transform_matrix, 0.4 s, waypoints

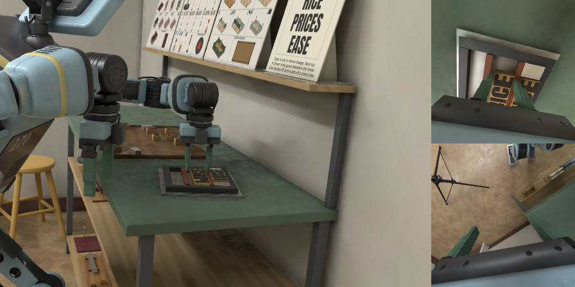R 380 -305 118, 0 0 -100, 0 100 0, 110. L 540 140 39, 0 0 -100, 98 19 1, 45. Base. Camera 625 -1198 410, -3 98 -22, 100 5 8
right matrix: -1.000 0.000 0.000 0.380 0.000 1.000 0.000 -0.305 0.000 0.000 -1.000 0.118; gripper: 0.110
left matrix: -0.194 0.981 0.005 0.540 0.981 0.194 0.003 0.140 0.002 0.005 -1.000 0.039; gripper: 0.045
base: 0.000 0.000 0.000

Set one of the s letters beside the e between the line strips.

left matrix: -0.228 0.974 0.004 0.539 0.974 0.228 0.003 0.147 0.002 0.005 -1.000 0.055; gripper: 0.052
